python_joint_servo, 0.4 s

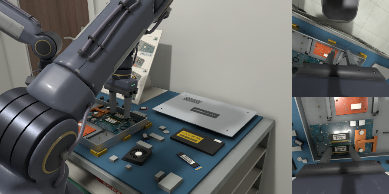R joints 5 52 23 83 -38 64 -124, 518 -116 41, -11 4 -99, 35 94 0, 56. L joints -8 43 28 110 -47 53 -114, 388 28 63, 0 0 -100, 1 100 0, 36. Torso joints 530. Base. Camera -199 -491 431, 86 33 -39, 36 -93 -2
right.servo_j([0.080, 0.912, 0.403, 1.447, -0.668, 1.121, -2.170])
right.gripper.move(0.056)
left.servo_j([-0.131, 0.748, 0.490, 1.923, -0.822, 0.928, -1.984])
left.gripper.move(0.036)
torso.move(0.530)
base.move(0.000, 0.000, 0.000)

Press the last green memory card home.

right.servo_j([0.048, 0.859, 0.376, 1.553, -0.765, 0.999, -2.072])
right.gripper.move(0.036)
